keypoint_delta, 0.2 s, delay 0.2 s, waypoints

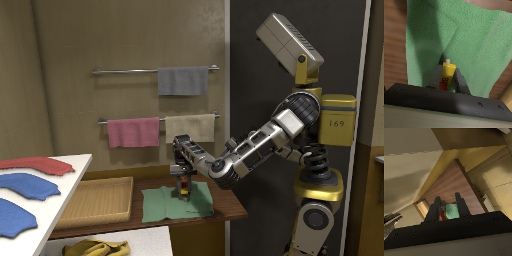R 142 476 1301, -68 71 19, 68 70 -20, 34. L -49 512 1071, 0 100 6, -100 0 -8, 29. Base. Camera 571, -1 23 97, 100 3 0

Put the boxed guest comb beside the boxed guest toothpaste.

R500500500 L493495472504498517493498518 B500500500
